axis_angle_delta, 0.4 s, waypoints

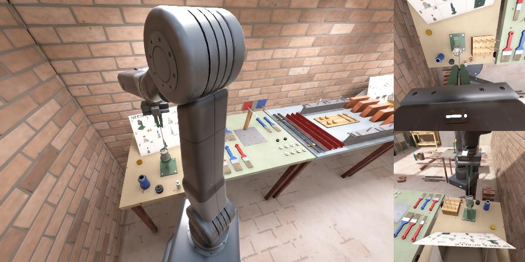R 368 285 377, 0 0 -100, 42 -91 0, 5. Base. Camera -87 17 768, 74 14 -66, 19 -98 0

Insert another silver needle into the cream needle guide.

position: 0.1 0.0 -0.9; gripper: 0.0
base: 0.0 0.0 0.0
